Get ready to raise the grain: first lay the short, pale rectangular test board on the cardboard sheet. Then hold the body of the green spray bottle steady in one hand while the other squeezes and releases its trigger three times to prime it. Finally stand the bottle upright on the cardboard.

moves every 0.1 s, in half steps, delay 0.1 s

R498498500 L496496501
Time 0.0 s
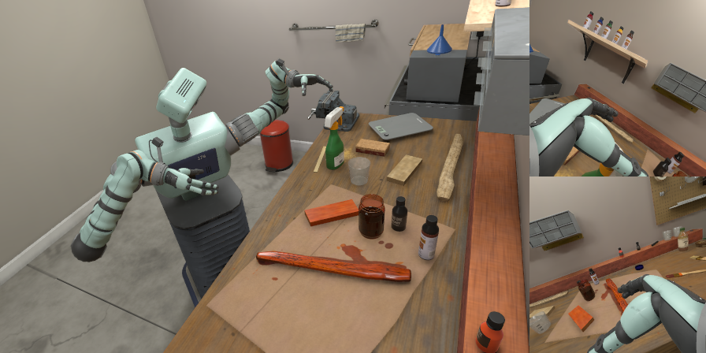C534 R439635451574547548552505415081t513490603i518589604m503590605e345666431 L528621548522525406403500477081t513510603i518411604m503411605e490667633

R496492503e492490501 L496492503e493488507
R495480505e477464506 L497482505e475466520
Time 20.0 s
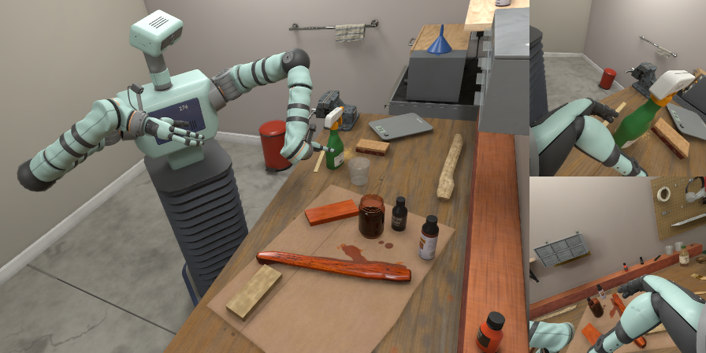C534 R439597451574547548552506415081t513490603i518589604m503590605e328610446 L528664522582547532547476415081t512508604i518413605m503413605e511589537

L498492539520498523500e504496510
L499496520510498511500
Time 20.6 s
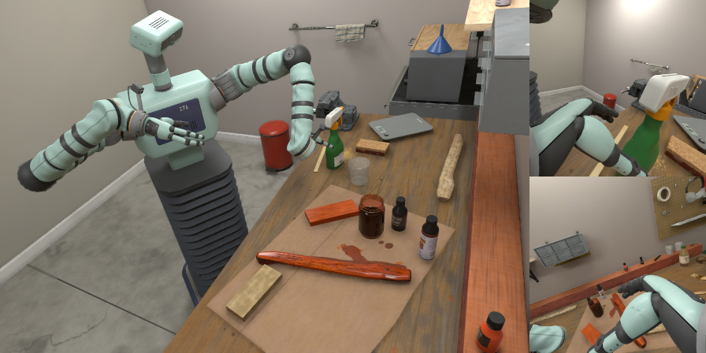C534 R439597451574547548552506415081t513490603i518589604m503590605e328610446 L528664531572556541549501413081t512508604i518413605m503413605e512588540

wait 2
L496496501
L496498499
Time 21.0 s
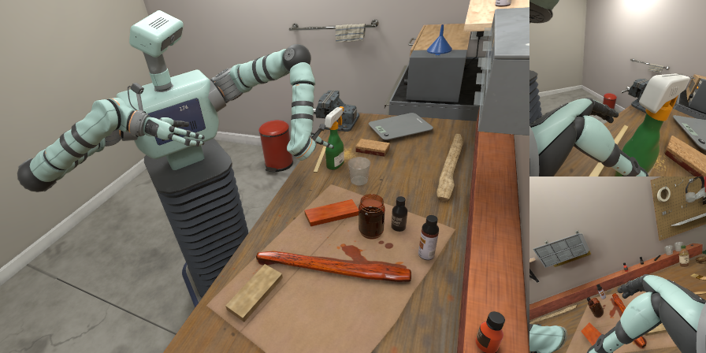C534 R439597451574547548552505415081t513490603i518589604m503590605e328610446 L528664531572556541550500413081t512508604i518413605m503413605e512588540

L498498500
hold
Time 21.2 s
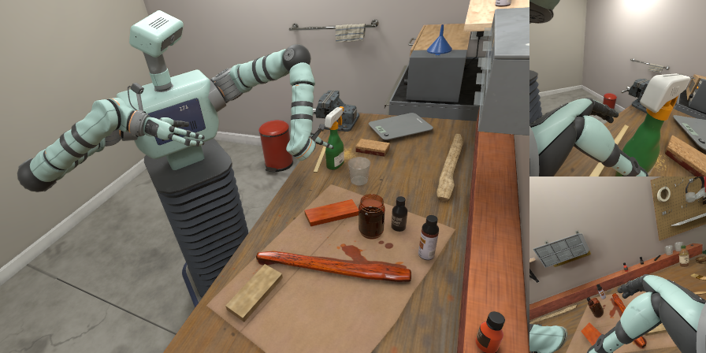C534 R439597451574547548552506415081t513490603i518589604m503590605e328610446 L528664531572556541549500413081t512508604i518413605m503413605e512588539

hold
L509510509500498498500t500496500i500502500m500502500
L523524515t500493501i500504500m500505500e516530510
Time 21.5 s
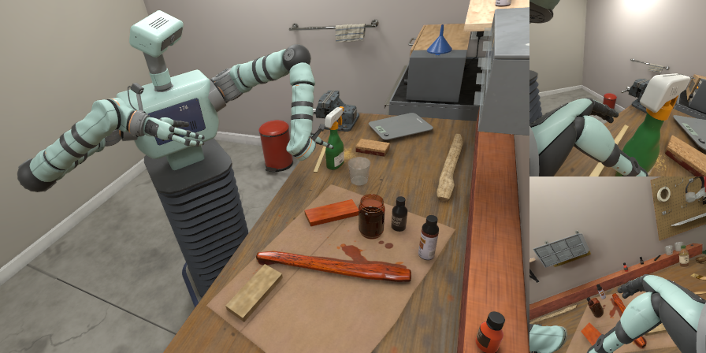C534 R439597451574547548552506415081t513490603i518589604m503590605e328610446 L528664531572556541549500413081t512508604i518413605m503413605e512588539

L536536523i500505500e525548518
L543544528t500498500m501500500e525552520
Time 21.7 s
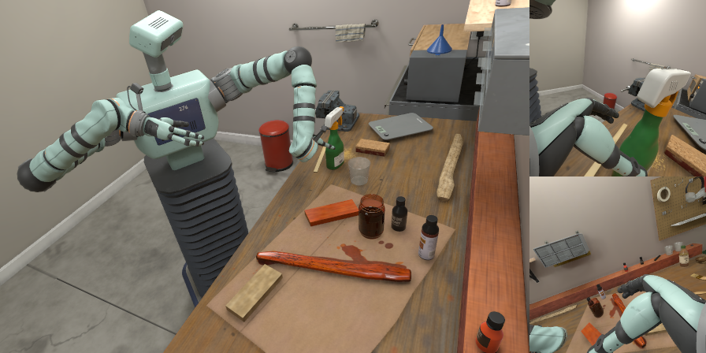C534 R438597451574547548552505415081t513490603i518589604m503590605e328610446 L530667532572555542550500414077t513505604i518416605m503415605e513591540

L536538525500500498500t500494501i500504501m500502500e519540515
L523526519t500499500i500501500m500502500
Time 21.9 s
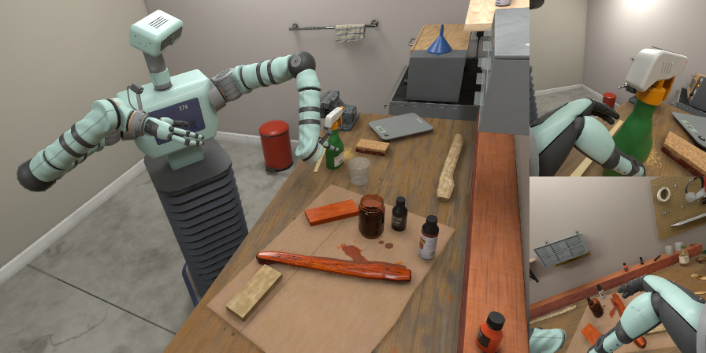C534 R439597451574547548552505415081t513490603i518589604m503590605e328609446 L535672535572555542551500414072t513502605i518419605m503417605e516596543

L509512509t500496500i500503500
L500500502t500492500i500506500m500503500
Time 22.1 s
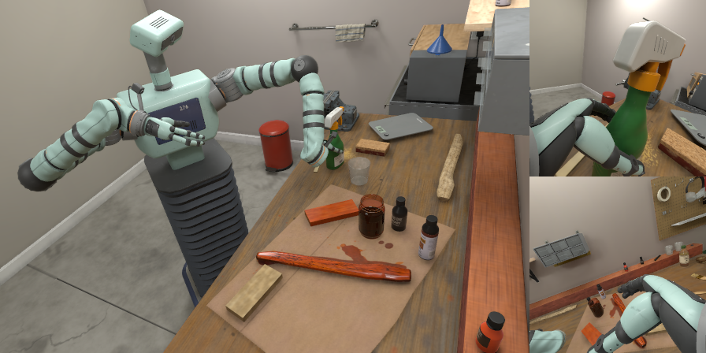C534 R439597451574547548552506415081t513490603i518589604m503590605e328610446 L539675537572555543551500414068t513500605i518420606m503418605e518599545

Lt500502500i500499500m500501500
hold
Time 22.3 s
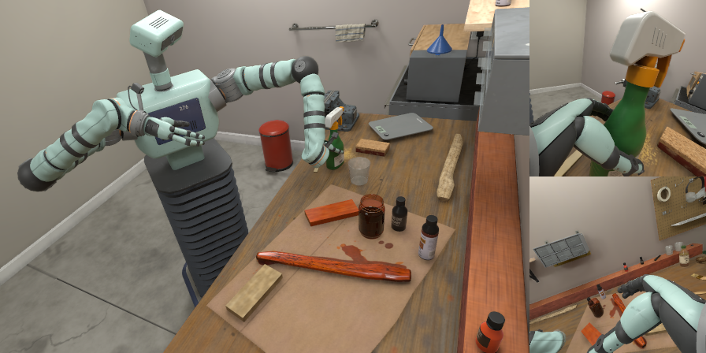C534 R439597451574547548552506415081t513490603i518589604m503590605e328610446 L539676537572555542551500414064t513498605i518422606m503419605e518600545

Lt500501499i500501499m500503500
L498498502t500492499i500509499m500508500
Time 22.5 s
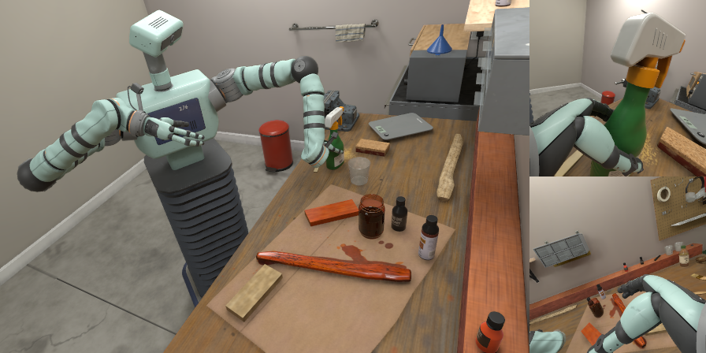C534 R439597451574547548552505415081t513490603i518589604m503590605e328610446 L539676537572555542551500414066t513499605i518421606m503420605e518600545

L498500502i500511500m500512500
Lt500489500i500513500m500512500
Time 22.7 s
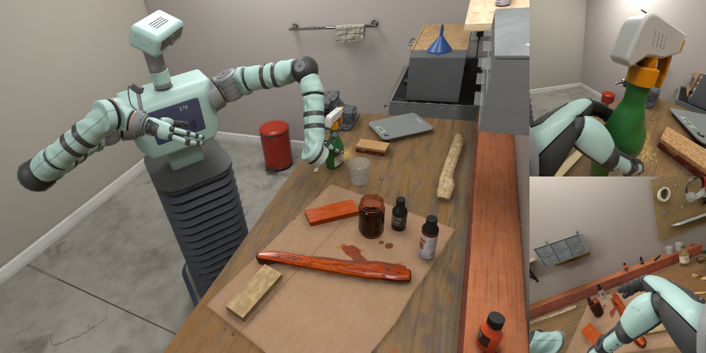C534 R439597451574547548552505415081t513490603i518589604m503590605e328610446 L539676537572555542551500414061t513497605i518425605m503423605e518600545

Lt500494500i500501500
L498496500t500493500i500504500m500499500
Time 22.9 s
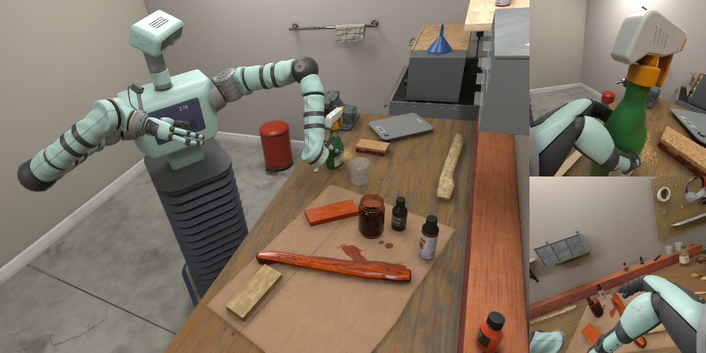C534 R439597451574547548552506415081t513490603i518589604m503590605e328610446 L539676538572555542551500414050t513492604i518430605m503430605e518600545

Lt501481498i499511499m500501499
Lt502471494i499519497m500505498
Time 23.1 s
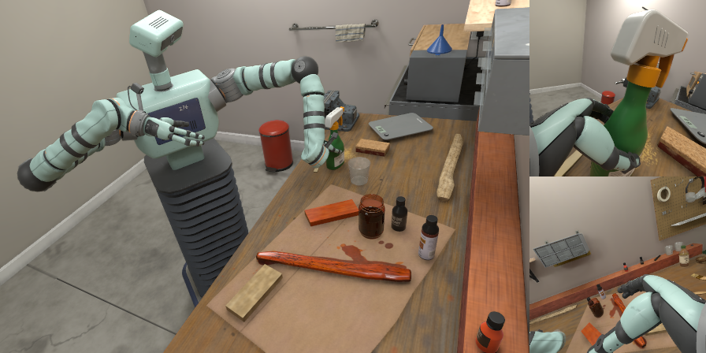C534 R439597451574547548552506415081t513490603i518589604m503590605e328610446 L539676537572555542551500414049t513492605i518430605m503431605e518600545

Lm500507498
Rt500502501i500498501m500497500 L498494500t502471493i500522496m500510498
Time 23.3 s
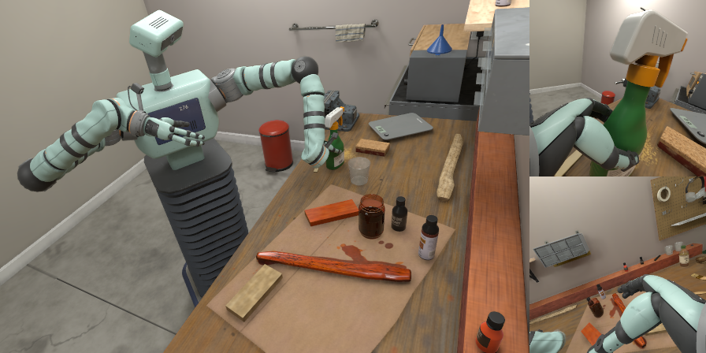C534 R439597451574547548552506415081t513490603i518589604m503590605e328610446 L539676537572555542551500414046t512489604i517430605m503431605e518600545

Rt500505501i500495501m500495500 L495480495i500523496
Rm500495500 L492466487500504500500t503472493
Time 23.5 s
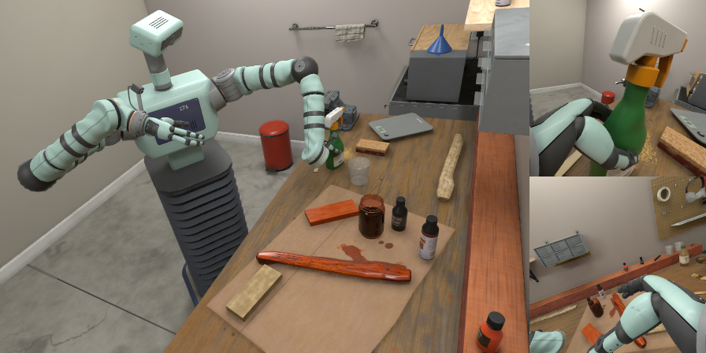C534 R439597451574547548552506415081t513491604i518588605m503588605e328610446 L539676537572555542551500414046t511489604i518430605m503431605e518600545

Rt500505500i500495500m500495500 L488466474500516500500
Rt500507501i500497501m500498500 L482472460500528500500
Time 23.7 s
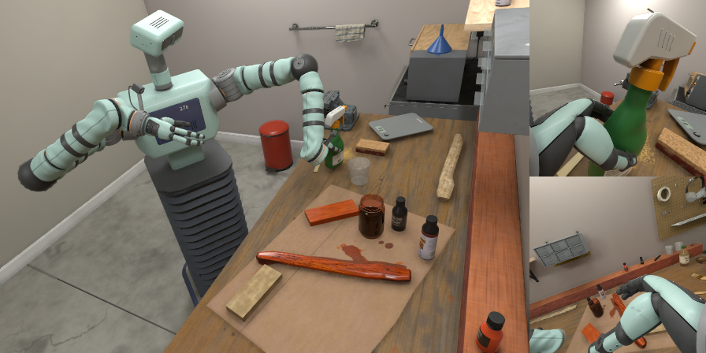C534 R439597451574547548552506415078t513494604i518584605m503585605e328610446 L538672535573555540548500412046t510489604i518431605m503431605e517598544

Rt500502500i500499500m500498500 L475480453500534500500t507471493
L473488454500536500500
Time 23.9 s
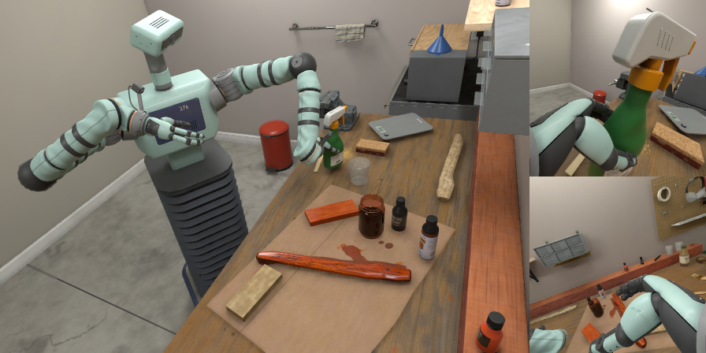C534 R439597451574547548552506415073t513498605i518582606m503583605e328610446 L537670530578555531537500407046t510489604i518431605m503431605e516596543

Rt500498500 L470490452500536500500
L466490451500536498500
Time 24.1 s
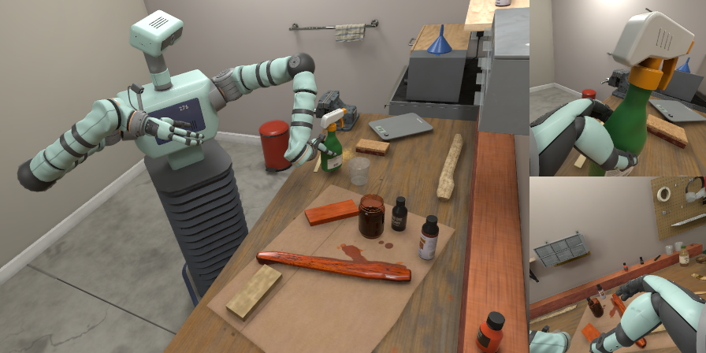C534 R439597451574547548552506415073t513497605i518582606m503583605e328610446 L534670524581555520524500403046t511489604i518431605m503431605e515595540

L462488449500536498500
R498498502 L457488448500536500500
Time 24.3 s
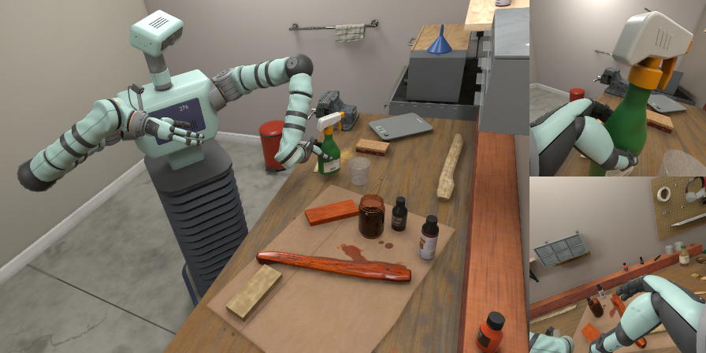C534 R439597451574547548552506415074t513496605i518582605m503583605e328610446 L530669518583554508510500400046t511489604i518431605m503431605e513595537

R504508499499496496500 L453486447500536500500
R516520496499490494500 L451484445500536500500
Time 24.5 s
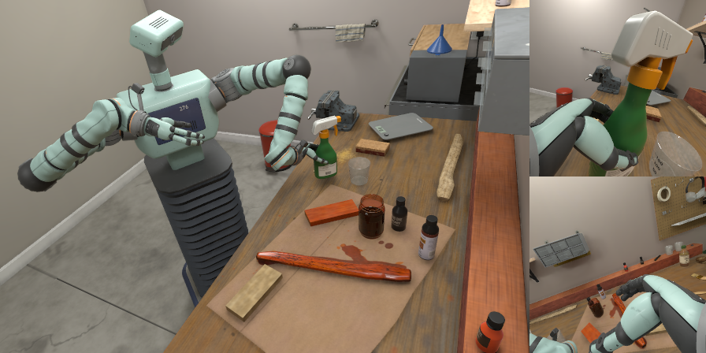C534 R439597451574547548552505415074t513496605i518582605m503583605e328610446 L526668511584555497496500400046t511489604i518431605m503431605e510594533

R533538493499484492500 L448482441500536500500t507471493
R547554491500480490500 L446480442500536500500
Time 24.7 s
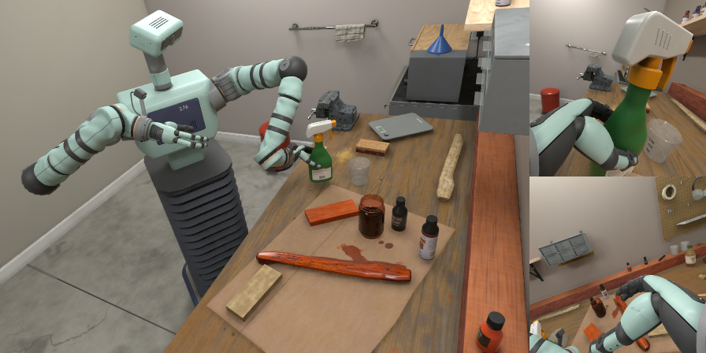C534 R442600450573545552557504418074t513496605i518582605m503583605e329613445 L520667504582555485482500402046t511489604i518431605m503431605e508593529

R557562487500478490500 L442478440500536500500
R565564486502478490500 L440478440498536500500e473502470
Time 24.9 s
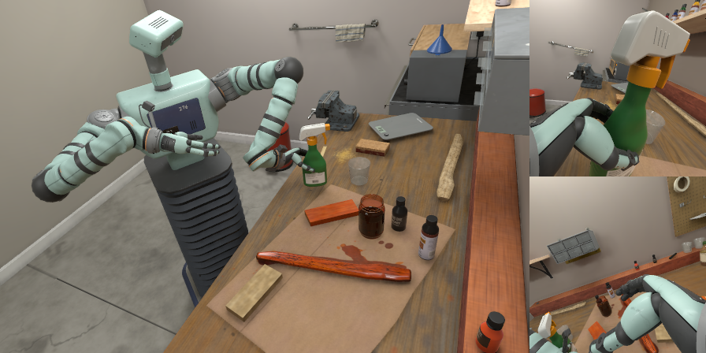C534 R448607449570542558563502423074t513496605i518582605m503583605e333619445 L514665497579555474468500405046t513490605i518431605m503432605e504592525

R571560485503480491500 L440476440498536500500
R575554486503480491500 L438474443500536500500
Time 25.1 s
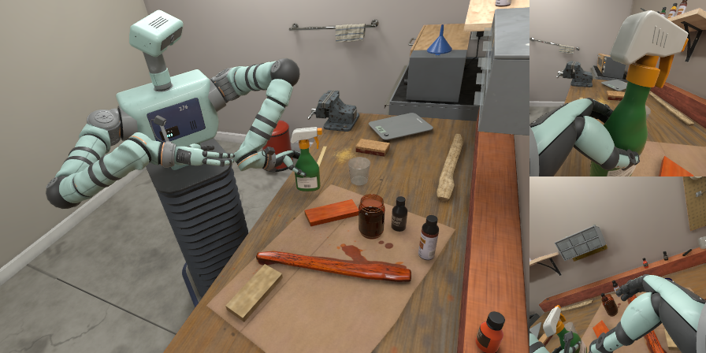C534 R455614447566539564570500429074t513496605i518582605m503583605e340625445 L507663489575555463455500411046t513490605i518431605m503432605e501592522

R578548492505480493500 L438474443500536500500
R581542500507482495500 L440474442500536500500
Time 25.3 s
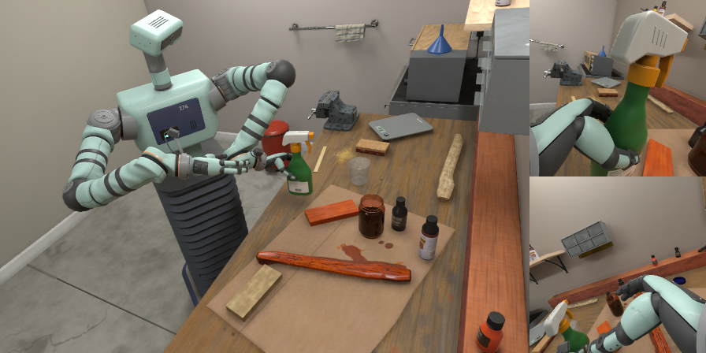C534 R464620445561536570576499435074t513496605i518582605m503583605e349630446 L501661482569555453443500418046t513490605i518431605m503432605e498591519

R578534518505486495500 L443476448500534500500
R566528534504490497500 L451476457498532500500e486504488
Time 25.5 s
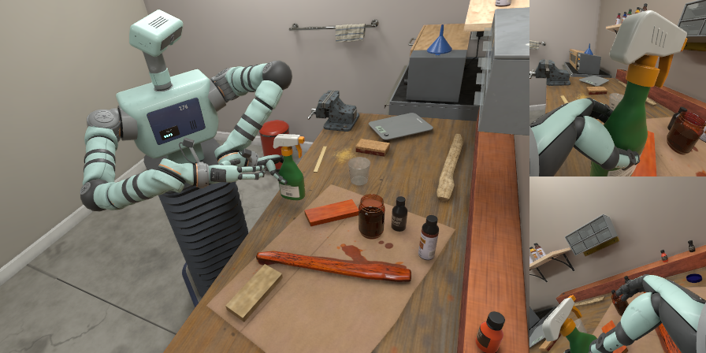C534 R473625445557533575580499440074t513496605i518582605m503583605e360633448 L494659475562555444433500426046t513490605i518431605m503432605e495591517

R546518537 L465480471498526500500e495500497
R527508532 L479486483500518500500e504504501
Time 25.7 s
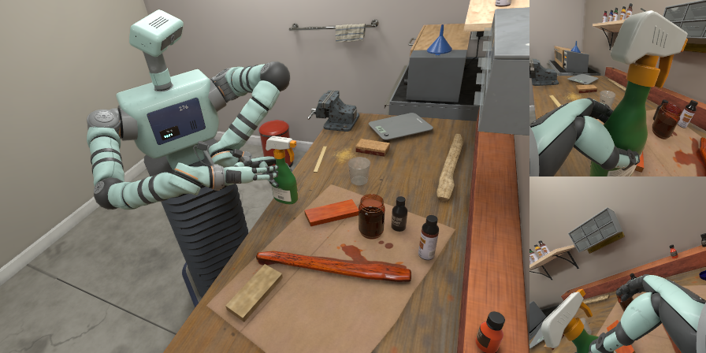C534 R480628449554532578582500443074t513496605i518582605m503583605e367635451 L489657470555555437425500434046t513490605i518431605m503432605e493591515

R509502519 L489492494500510500500e504506501
L494494501
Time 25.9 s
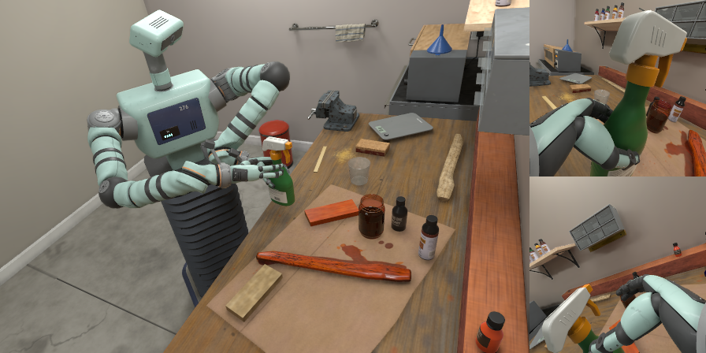C534 R482629452554532578582500443074t513496605i518582605m503583605e370636452 L487656468551555434421500439046t514490605i518431605m503432605e493591515

hold
hold
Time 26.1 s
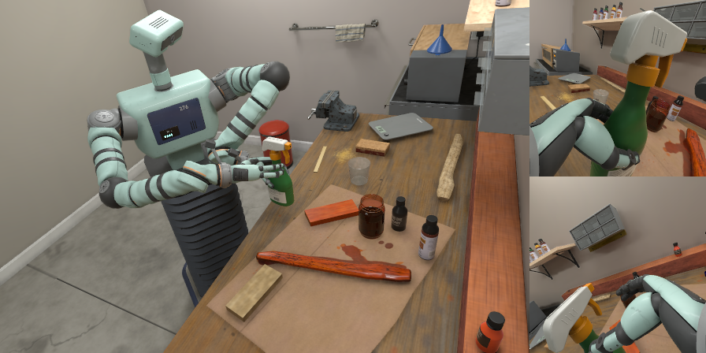C534 R482630452555532577582499442074t513496605i518582605m503583605e370636452 L487656468551555434421500439046t514490605i518431605m503432605e493591515

hold
R499496504 Lt503471493
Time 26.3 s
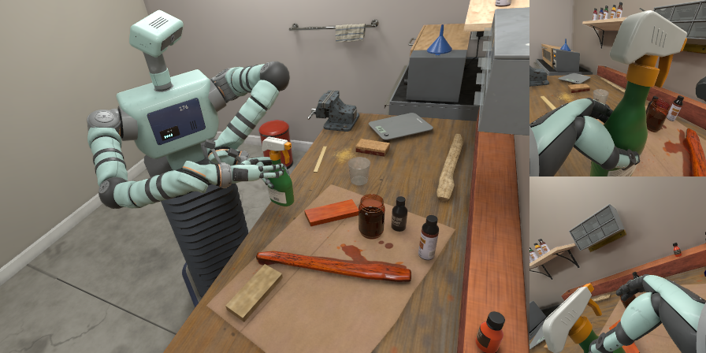C534 R482630452555532577582500442074t513496605i518582605m503583605e370636452 L487656468551555434421500439046t514490605i518431605m503432605e493591515

hold
R497492507
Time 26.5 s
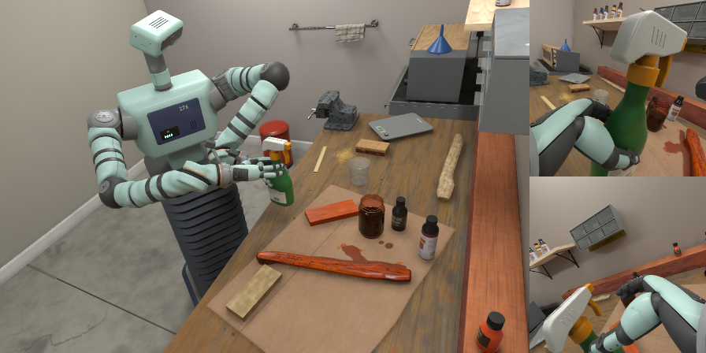C534 R482630452555532577582500442074t513496605i518582605m503583605e370636452 L487656468551555434421500439046t513490605i518431605m503432605e493591515

hold
hold
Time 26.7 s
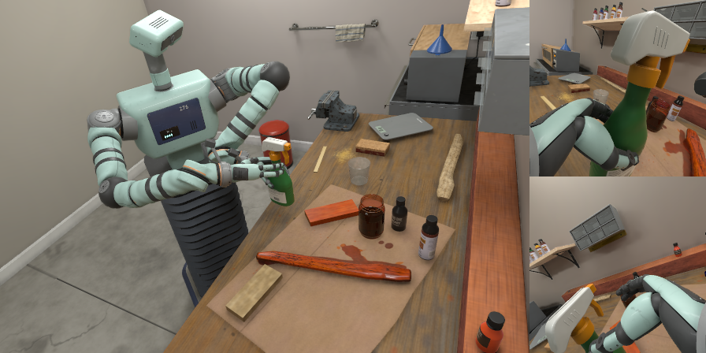C534 R482629453555532577582500442074t513496605i518582605m503583605e370636452 L487656468551555434421500439046t512490605i518431605m503432605e493591515

hold
R502506516502504500500
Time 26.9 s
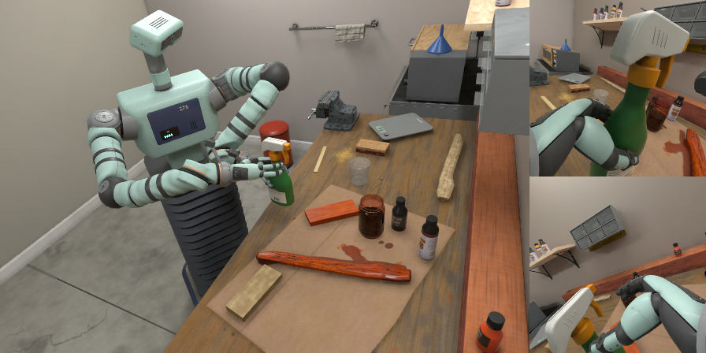C534 R482629453555532577582500442074t513496605i518582605m503583605e370636452 L487656468551555434421500439046t512490605i518431605m503432605e493591515

R511516529504508499500
R520516539502506500500
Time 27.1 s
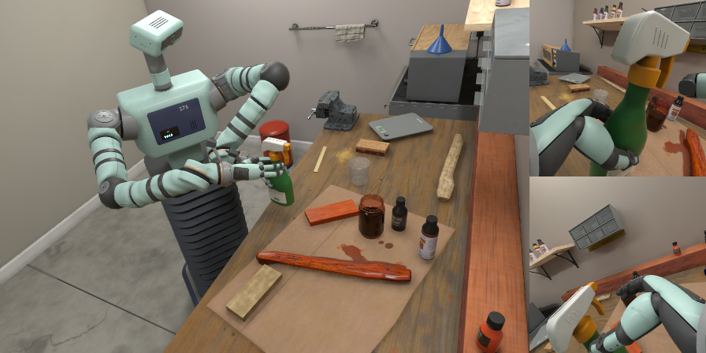C534 R483631455556531577580500441074t513496605i518582605m503583605e370637452 L487656468551555434421500439046t512490605i518431605m503432605e493591515

R528512548
R527508542
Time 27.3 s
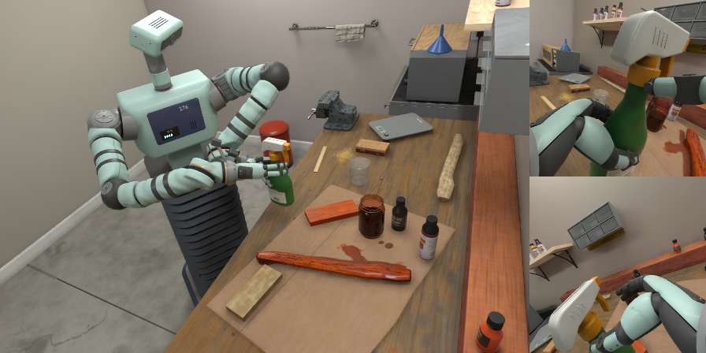C534 R486633459558531576579501439074t513496605i518582605m503583605e371638453 L487656468551555434421500439046t512490605i518431605m503432605e493591515

R519502531
R509498517
